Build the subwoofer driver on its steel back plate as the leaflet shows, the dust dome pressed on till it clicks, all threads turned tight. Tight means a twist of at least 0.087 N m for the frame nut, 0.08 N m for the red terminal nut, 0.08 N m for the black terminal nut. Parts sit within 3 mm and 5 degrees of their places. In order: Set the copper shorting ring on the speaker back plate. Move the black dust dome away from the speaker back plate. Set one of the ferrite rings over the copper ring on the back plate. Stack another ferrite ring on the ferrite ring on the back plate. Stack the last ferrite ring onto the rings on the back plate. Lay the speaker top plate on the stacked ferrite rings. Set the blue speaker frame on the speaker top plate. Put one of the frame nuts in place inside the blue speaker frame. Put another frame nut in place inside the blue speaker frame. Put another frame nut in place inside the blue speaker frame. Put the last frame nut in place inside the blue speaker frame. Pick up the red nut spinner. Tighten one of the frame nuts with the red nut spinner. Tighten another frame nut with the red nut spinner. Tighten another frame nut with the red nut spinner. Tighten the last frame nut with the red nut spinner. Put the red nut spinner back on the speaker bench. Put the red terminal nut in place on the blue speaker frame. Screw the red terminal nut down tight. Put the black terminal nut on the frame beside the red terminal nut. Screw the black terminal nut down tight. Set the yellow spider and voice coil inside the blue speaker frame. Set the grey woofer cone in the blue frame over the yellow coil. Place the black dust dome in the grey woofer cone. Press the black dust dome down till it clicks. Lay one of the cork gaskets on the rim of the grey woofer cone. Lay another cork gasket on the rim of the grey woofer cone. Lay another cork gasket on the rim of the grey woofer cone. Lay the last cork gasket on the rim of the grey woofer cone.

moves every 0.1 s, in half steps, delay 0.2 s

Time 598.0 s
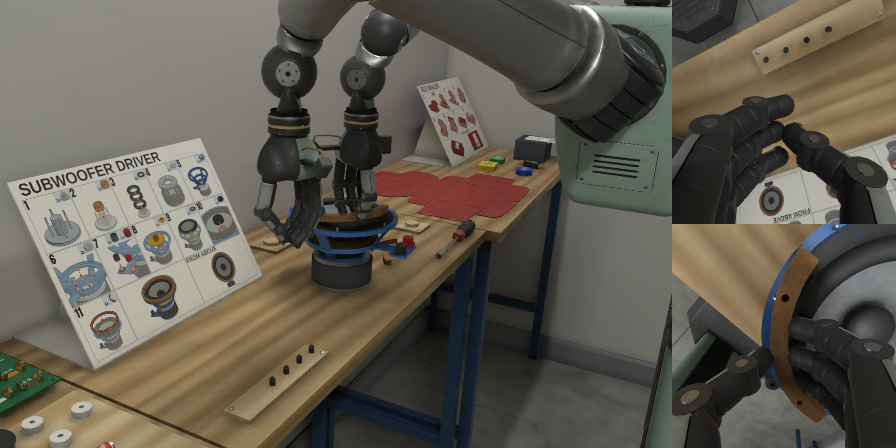C519 R512594525500600501462499592009t500483645i523512647m500510646r477515647e560488574 L484587475501600500415500447000t500507644i523498645m500493648r477498645e506492409

R505498503
R505498503
hold
hold
R509498495503506501500
R514500491503512501500
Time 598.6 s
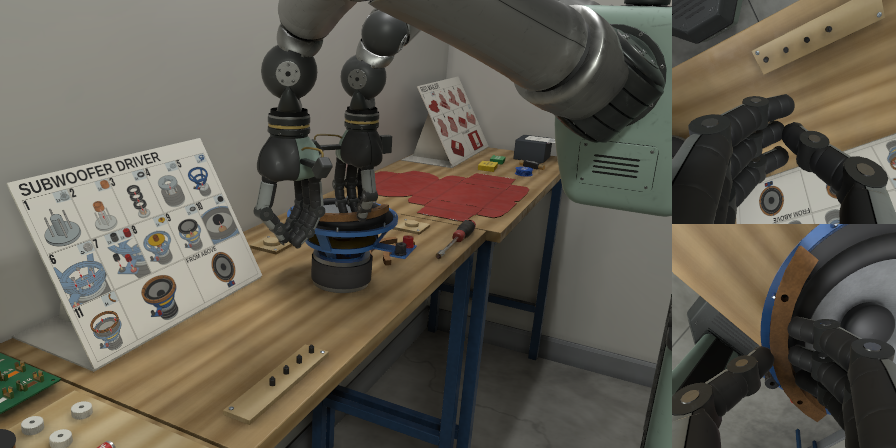C519 R512594526500600501462499593009t500483645i523512647m500510647r477515647e560488574 L484587475501600500415500447000t500507644i523498645m500493648r477498645e506492409

R513504489503510501500
R510506492503506501500
R507504496501504502500
hold
hold
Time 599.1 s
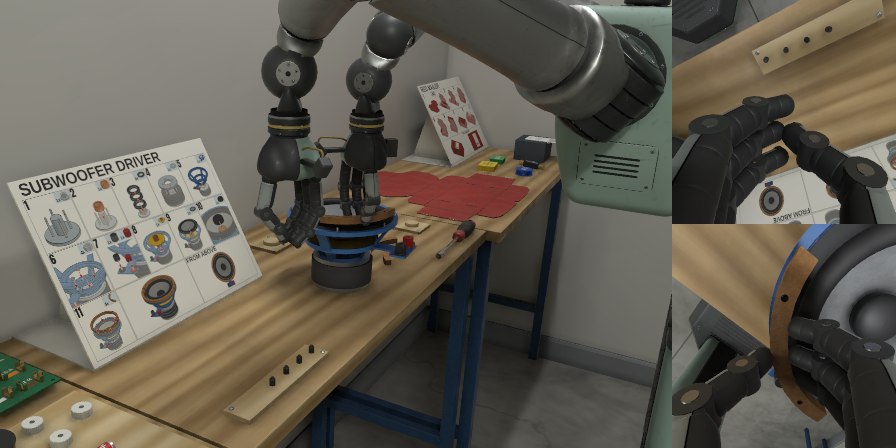C519 R514595523500600503469497595009t500483645i523512647m500510647r477515647e559489573 L484587475501600500415500447000t500507644i523498645m500493648r477498645e506492409

R504504501
R504510499
R504512499
R504510501
hold
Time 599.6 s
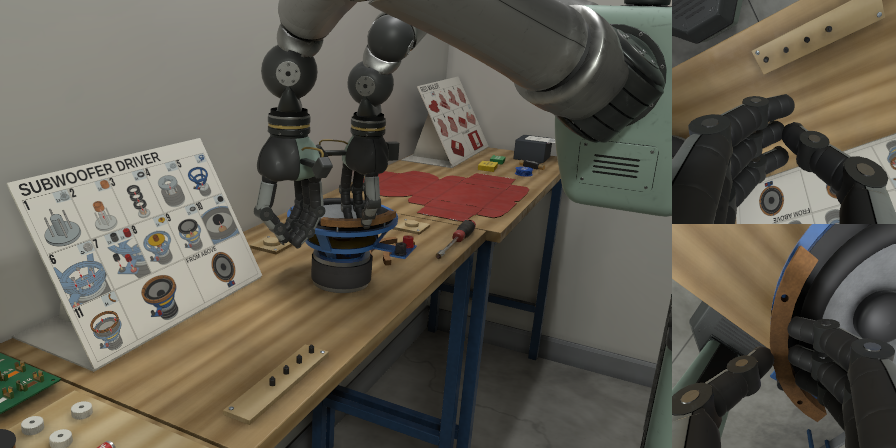C519 R515596523499600503469497595009t500483645i523512647m500510647r477515647e559490573 L484587475501600500415500447000t500507644i523498645m500493648r477498645e506492409

R503502501
R503500501
hold
hold
hold
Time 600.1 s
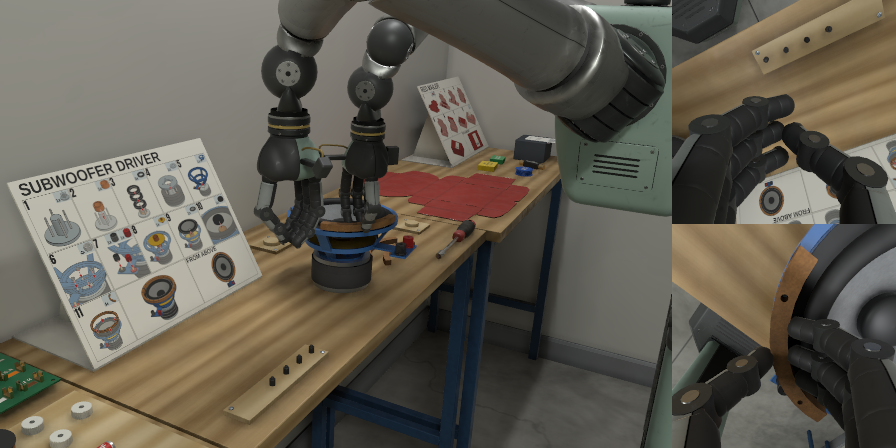C519 R515598523499600503469497595009t500483645i523512647m500510647r477515647e558490573 L484587475501600500415500447000t500507644i523498645m500493648r477498645e506492409

Rt500505499i500497499r500497499
Rt500502500i500499500m500499500r500499500
R504498501t500499500i500501500m500501500r500501500
hold
R503498501i500501500m500501500r500501500
Rt500499500i500501500m500502500r500502500
Rt500497500i500504500m500504500r500504500
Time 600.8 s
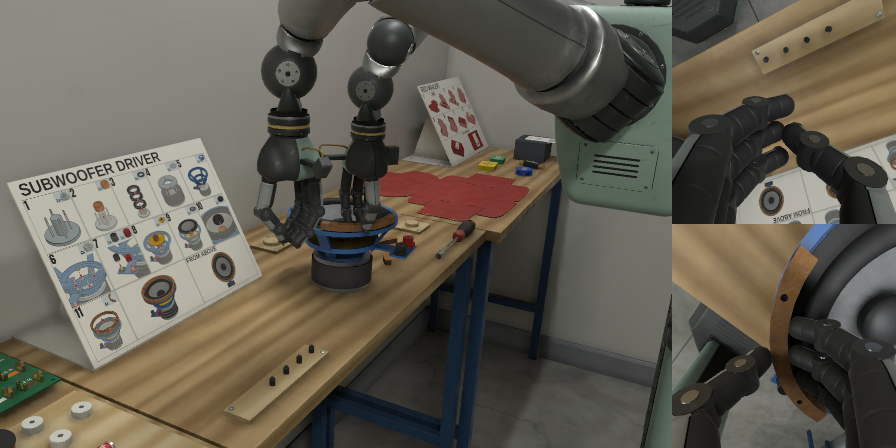C519 R515597523499600503469497595012t500482645i523513647m500511647r477516647e558490573 L484587475501600500415500447000t500507644i523498645m500493648r477498645e506492409

Rt500493500i500510500m500510500r500508500
Rt500493500i500510500m500514500r500510500
Rt500495500i500510500m500514500r500510500
Rt500499499i500509500m500513500r500509500
Rm500511501r500508501
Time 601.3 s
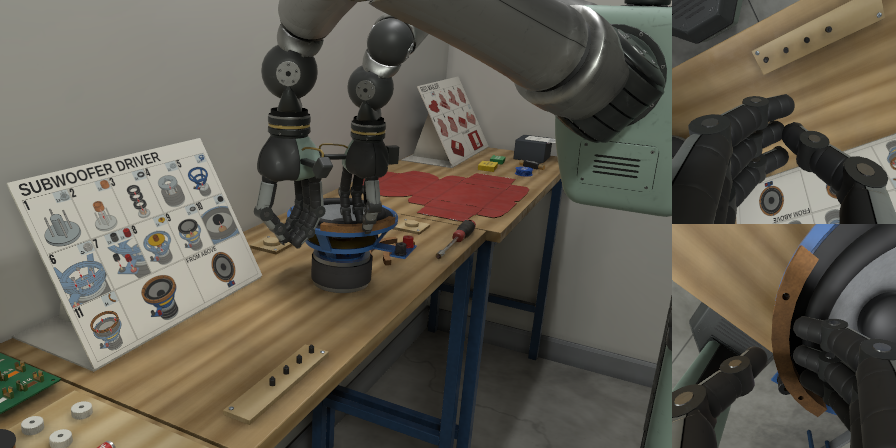C519 R515597523499600503469497595024t500476645i523519646m500518646r477521646e559490573 L484587475500600500415500447000t500507644i523498645m500493648r477498645e506492409

Ri500507501m500510501
R502498506m500509502
R502496506
R502494506
R503492503i500503501m500504502r500503501
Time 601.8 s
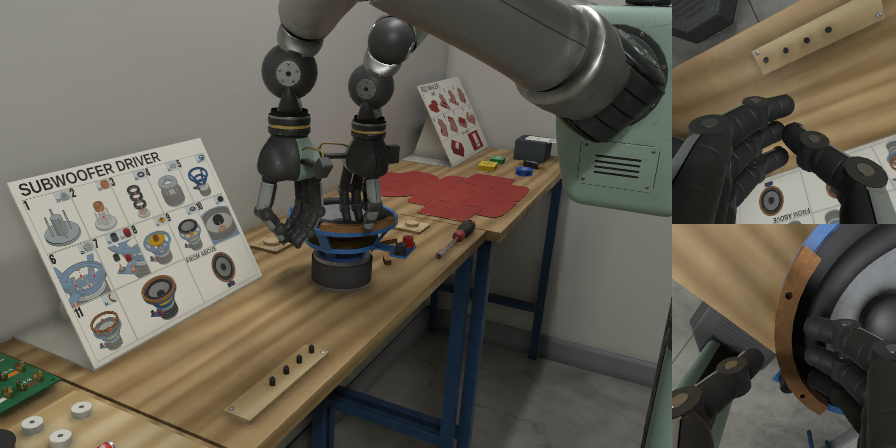C519 R515596523499600503469497595032t500476645i523525646m500525645r477526646e559490573 L484587475501600500415500447000t500507644i523498645m500493648r477498645e506492409

R504492501i500499501m500497501r500497501
Ri500496500m500493500r500494500
hold
hold
hold
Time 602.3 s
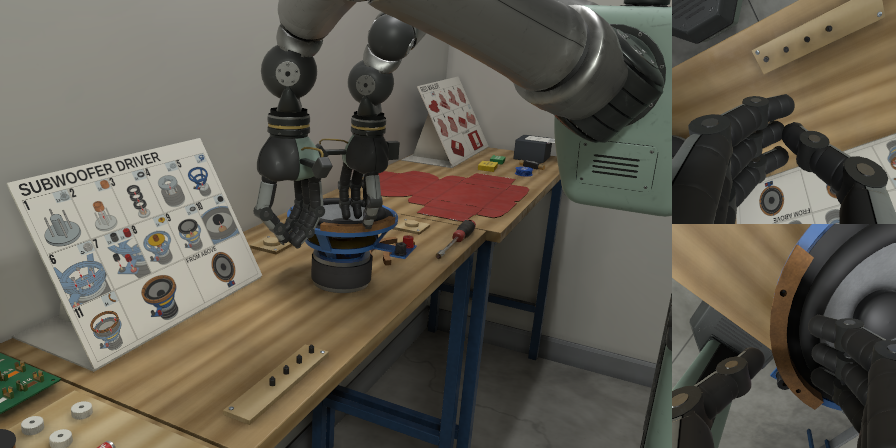C519 R515595523499600503470497595033t500476644i523525647m500526647r477526647e559489573 L484587475501600500415500447000t500507644i523498645m500493648r477498645e506492409

Rr500499500
R503498501
R503484503500502500500
R504462505500506500500
R510450524500520500500
R519454557501542502500
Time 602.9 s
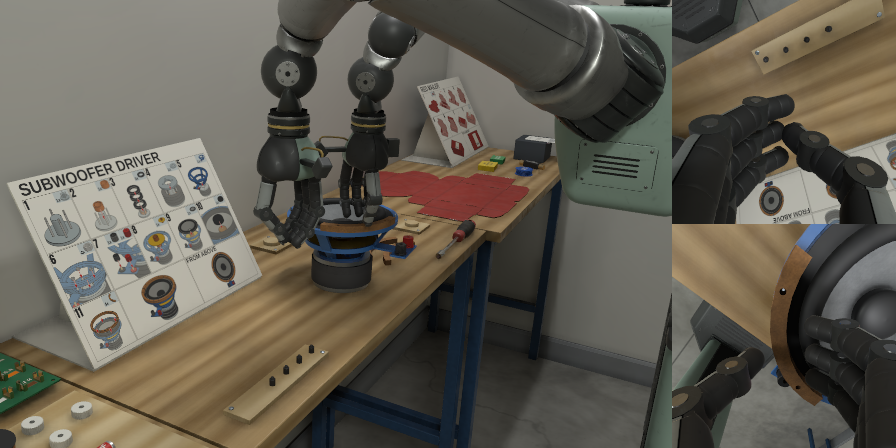C519 R515591524499600503471497596030t500476644i523524647m500524647r477523647e560487574 L484587475501600500415500447000t500507644i523498645m500493648r477498645e506492409

R527468586499562503500e541488573
R531488606496578501500e546502588
R533506609498590501500
R533516605498596501500
R530524595499596503500
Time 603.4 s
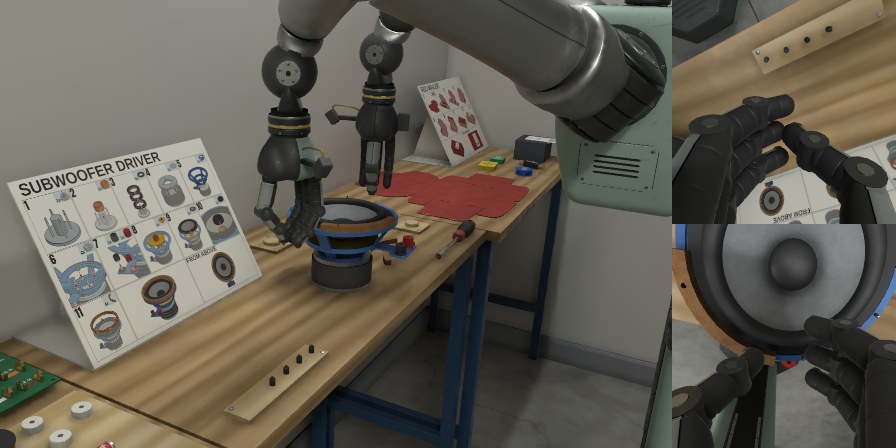C519 R521585547499600502534499594030t500476644i523524647m500524647r477523647e572486594 L484587476500600500415500447000t500507644i523498645m500493648r477498645e506492409

R529532592500598500500
R528538590500598500500
R527546586500596500500e539540552
R529560585500596500500e537546549
R526572582500596500500e535560547
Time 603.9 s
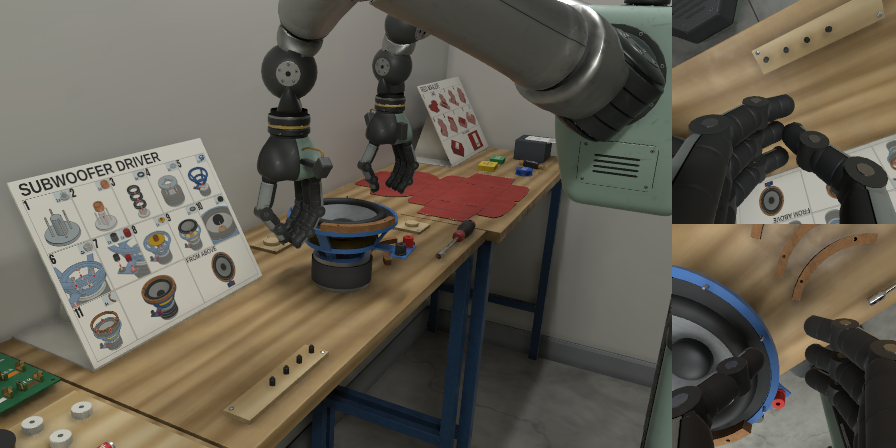C519 R528595572500600501595500530030t500476644i523524647m500524647r477523647e584497613 L484587475501600500415500447000t500507644i523498645m500493648r477498645e506492409

R520584567500586500500e523566537
R517594549500574500500e510562522
R512588530500554500500
R506568511501528502500
R503540501501510502500
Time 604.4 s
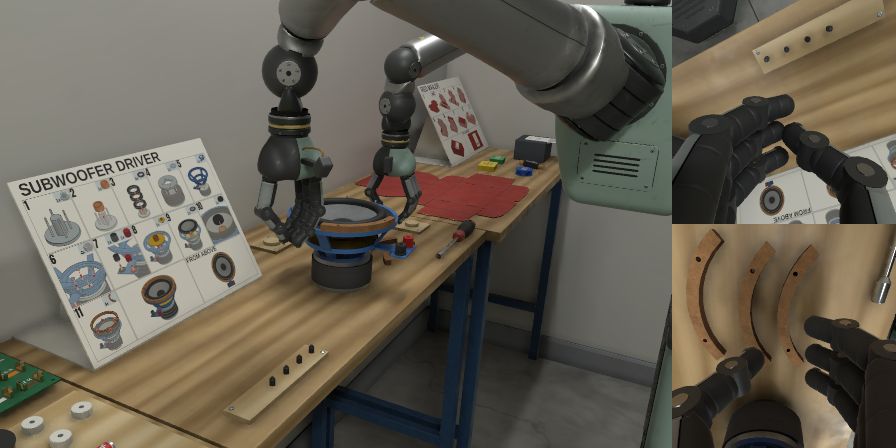C519 R533618588501600499590499457030t500476644i523524647m500524647r477523647e590513621 L484587476500600500415500447000t500507644i523498645m500493648r477498645e506492409

R502516499
hold
hold
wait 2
R501498497
R499498496
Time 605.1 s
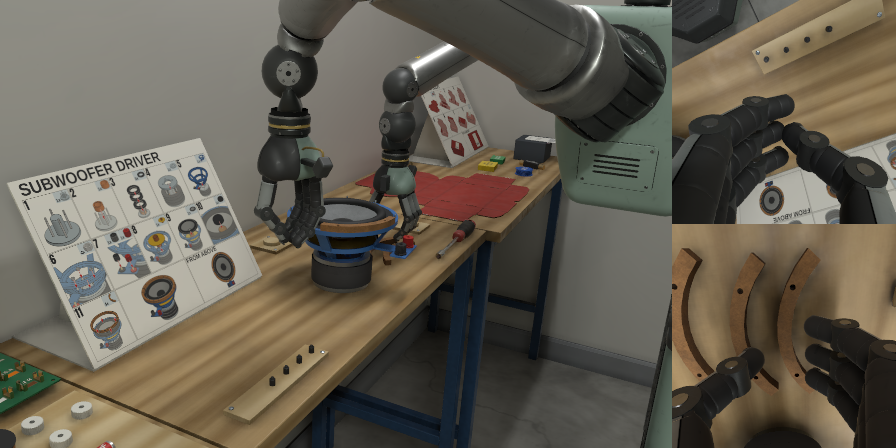C519 R533624588500600499588500453030t500476644i523524647m500524647r477523647e590516622 L484587476500600500415500447000t500507644i523498645m500493648r477498645e506492409

hold
hold
hold
R504522501502500499500
R506544500
